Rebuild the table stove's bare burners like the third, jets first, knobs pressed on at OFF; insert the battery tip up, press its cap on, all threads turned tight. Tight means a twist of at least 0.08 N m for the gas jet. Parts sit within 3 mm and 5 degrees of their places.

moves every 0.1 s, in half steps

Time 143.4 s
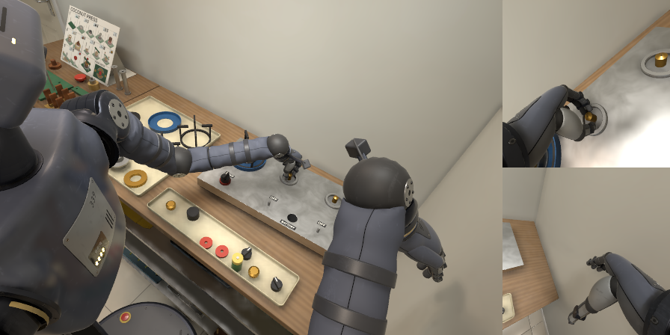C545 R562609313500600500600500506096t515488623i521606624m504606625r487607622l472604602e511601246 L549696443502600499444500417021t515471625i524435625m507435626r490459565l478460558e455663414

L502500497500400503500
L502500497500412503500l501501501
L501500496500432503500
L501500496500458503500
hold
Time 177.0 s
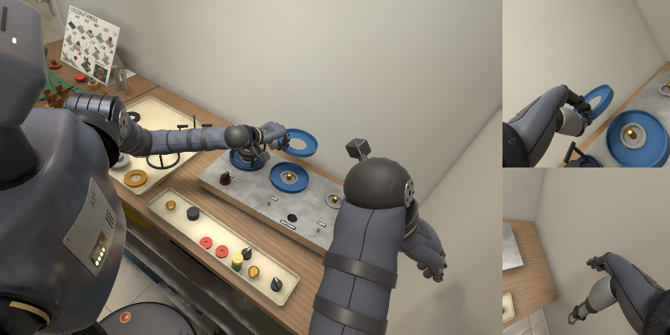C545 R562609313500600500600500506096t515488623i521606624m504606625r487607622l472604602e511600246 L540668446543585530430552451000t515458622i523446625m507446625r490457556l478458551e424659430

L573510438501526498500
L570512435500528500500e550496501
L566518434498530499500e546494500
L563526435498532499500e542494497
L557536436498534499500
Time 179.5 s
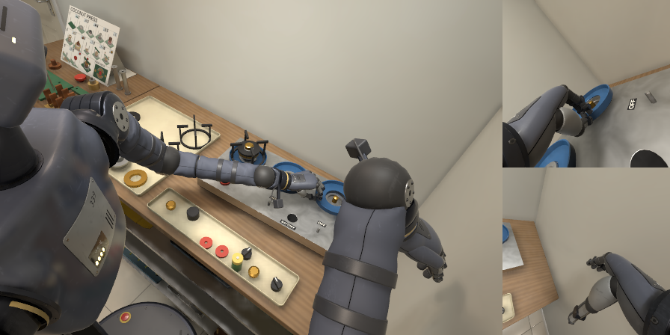C545 R562609313500600500600500506096t515488623i521606624m504606625r487607622l472604602e511600246 L569694415556582508418557490000t514458623i523446625m506447625r490457556l478458551e443665419

L500504503499502502500
L500512500
L500516500500500500500
L498514499
L500508500
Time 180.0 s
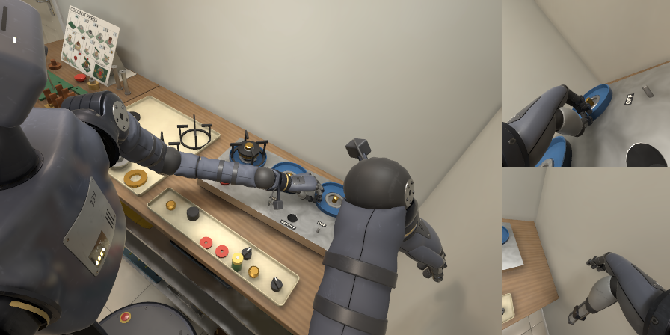C545 R562609313500600500600500506096t515488623i521606624m504606625r487607622l472604602e511600246 L569698415555583508418556491000t514458623i523446625m506447625r490457556l478458551e443665418

hold
Lt508464480
hold
hold
Lt504481492i497513494m499514492
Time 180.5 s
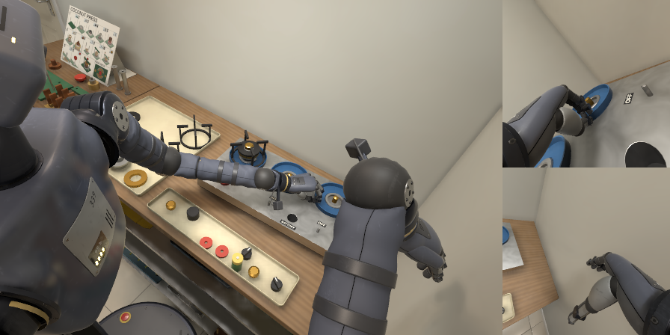C545 R562609313500600500600500506096t515488623i521606624m504606625r487607622l472604602e511600246 L569698415556583508418556491000t515458623i523446625m506447625r490457556l478458551e443665418

Lt500500499i500501500m500501500
Lt500502500i500499500m499499500
Lt500503500i501498500m498498499
Lt500504500i500497499m499497499
Lt500506500i500496499m500495499r500501502l500501501
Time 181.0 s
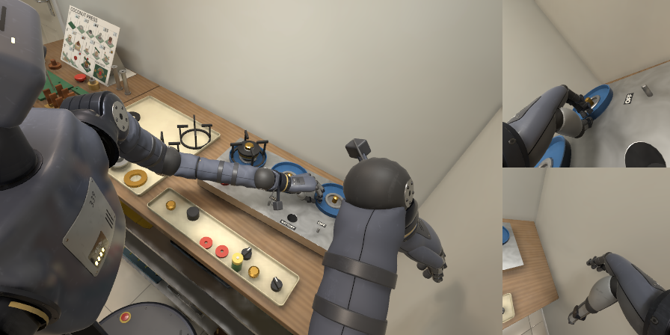C545 R562609312500600500600500506096t515488623i521606624m504606625r487607622l472604602e511600246 L569698415556583508418556491003t515460622i523443625m506443626r490457556l478458551e443665418

L500502500t500508502i500496500r500504504l501503503
Lt500509503i500498501r500501505l500501504
Lt501509503r500501503l500501503
Lt501510503r500499504l501501505
Lt501511503r500499504
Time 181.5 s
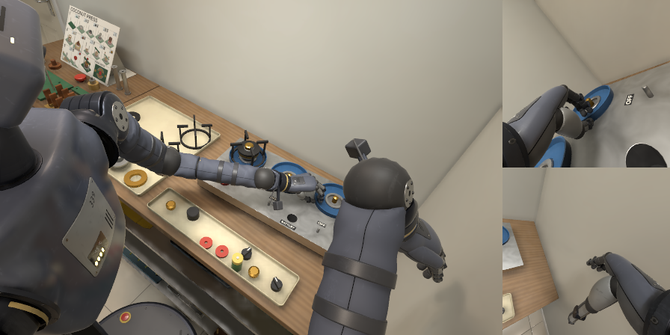C545 R562609312500600500600500506096t515488623i521606624m504606625r487607622l472604602e511600246 L569697415556582508418557491009t515463623i523439626m506439625r490459561l478461556e443665418

Lt501511503r500499503l501500504
Lt501512502r500500502
L498494499t501521502i501492499m500492500
L498468499t501533500i501483499m500484500r500501501
L495436504500498503500t501535498i500482500m500483500
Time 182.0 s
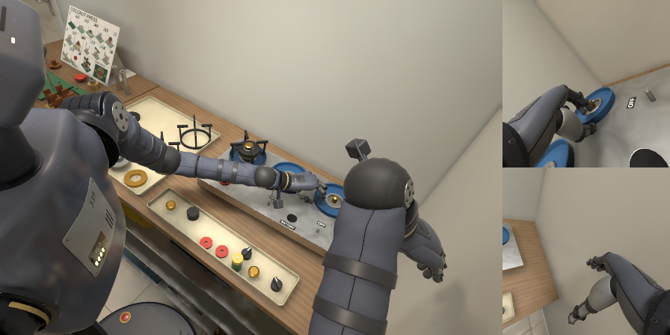C545 R562609312500600500600500506096t515488623i521606624m504606625r487607622l472604602e511600246 L569694415556583508418556491035t516481625i524431625m506431625r490459565l479461560e443664419

L490402510500492503500t500519498r500501501
L473396522499482504500t499497500e492478534
L448410538497466508500t499488501i500499500e483492519
L429432553497454510500t499489501e474502505
L416452564497452510500
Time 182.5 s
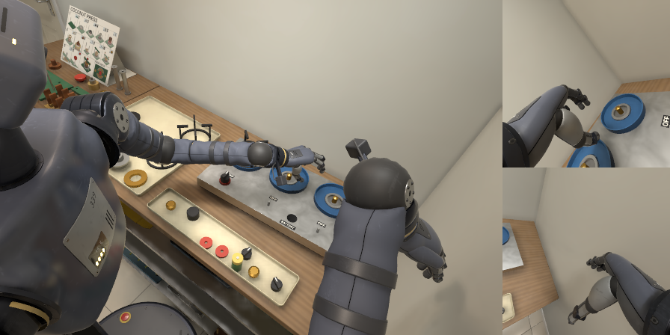C545 R562609312500600500600500506096t515488623i521606624m504606625r487607622l472604602e511600246 L558671424547586519419551470054t515489624i523420626m506420625r490460566l479461560e439661426

L409470569495456509500
L405482571494458511500
L404490570494460511500
L402494568494462508500
L399498569495464506500
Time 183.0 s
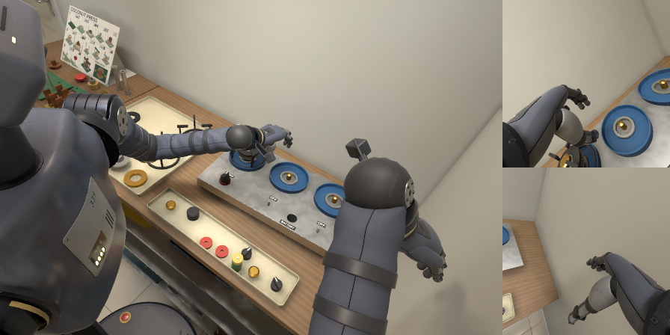C545 R562609313500600500600500506096t515488623i521606624m504606625r487607622l472604602e511600246 L532665443531591529434542438052t515487625i523420626m506420625r490460566l479461560e426661427

L398500567495466506500e435492506
L397502565495468506500e434492504
L396504563495470506500e432494496
L395506561494470505500e431496488
L394506559495472504500
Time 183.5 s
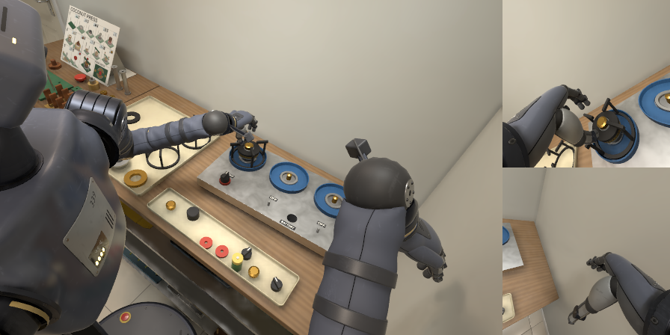C545 R562609313500600500600500506096t515488623i521606624m504606625r487607622l472604602e511600246 L503666460518593531453536419052t515487625i523420626m506420625r490460566l479461560e407659427

L392508558495472504500
L390508554495472504500
L388508550495474504500e436492468
L388508547495476504500e434490467
L387508545495476504500e441490462
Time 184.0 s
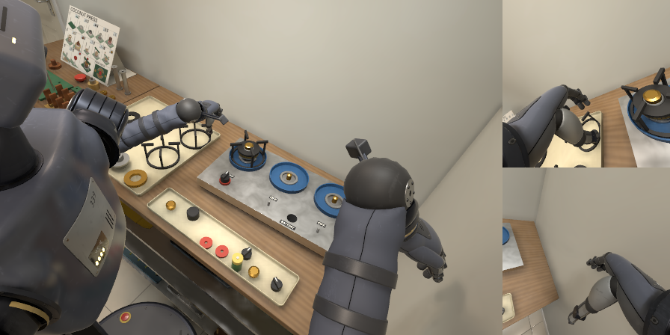C545 R562609313500600500600500506096t515488623i521606624m504606625r487607622l472604602e511601246 L476668473509595529471530409052t515487625i523420626m506420625r490460566l479461560e388658418

L387510539496474502500e446492459
L386510536494474501500e449490458
L386510533494476501500e453490456
L384510532494476501500e457488457
L382512528494474501500e462488458
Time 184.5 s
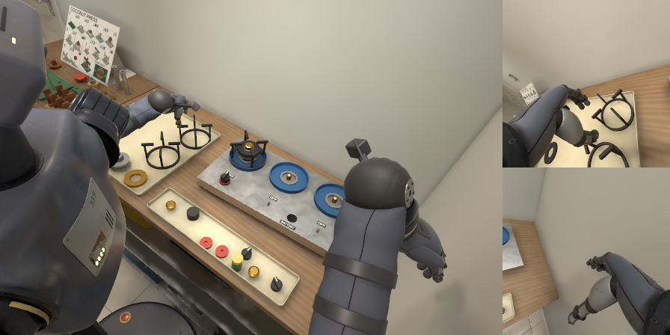C545 R562609313500600500600500506096t515488623i521606624m504606625r487607622l472604602e511600246 L441671485502597524495524403052t515487625i523420626m506420625r490460566l479461560e374655406

L382512522494474501500e465488460
L383512521494474501500e468488460
L383514518494474501500e472486464
L382514515494474501500e476486466
L380516511493472500500e479488471
